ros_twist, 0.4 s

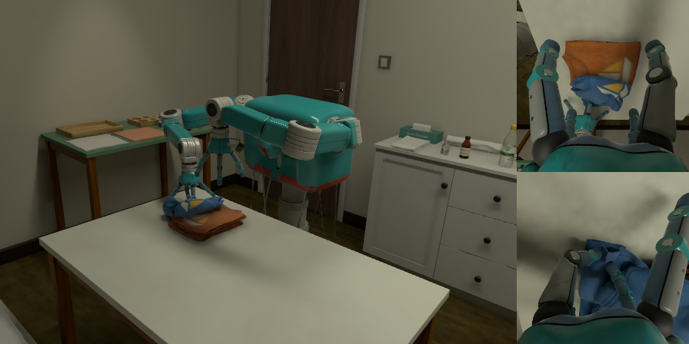R 406 -157 17, 1 1 -100, 22 97 1, 12, tips 0 -12 123, 96 0 109, 0 14 123, -93 0 111. L 435 83 204, 0 0 -100, 59 81 0, 126, tips 0 72 124, 73 0 123, 0 -73 123, -73 0 123. Base. Camera 1164 1118 655, -62 -71 -33, -76 64 3

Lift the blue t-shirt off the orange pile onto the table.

right_twist: {linear: {x: -0.003, y: -0.007, z: 0.000}, angular: {x: 0.00, y: 0.00, z: 0.00}}
right_gripper: {position: 0.000}
right_thumb: {thumb_x: 0.000, thumb_y: 0.014, thumb_z: 0.001}
right_index: {index_x: 0.000, index_y: 0.000, index_z: 0.000}
right_middle: {middle_x: 0.000, middle_y: -0.011, middle_z: 0.001}
right_ring: {ring_x: 0.000, ring_y: 0.000, ring_z: 0.000}
left_twist: {linear: {x: 0.000, y: 0.000, z: 0.000}, angular: {x: 0.00, y: 0.00, z: 0.00}}
left_gripper: {position: 0.126}
left_thumb: {thumb_x: 0.000, thumb_y: 0.000, thumb_z: 0.000}
left_index: {index_x: 0.000, index_y: 0.000, index_z: 0.000}
left_middle: {middle_x: 0.000, middle_y: 0.000, middle_z: 0.000}
left_ring: {ring_x: 0.000, ring_y: 0.000, ring_z: 0.000}
cmd_vel: {linear: {x: 0.000, y: 0.000}, angular: {z: 0.000}}
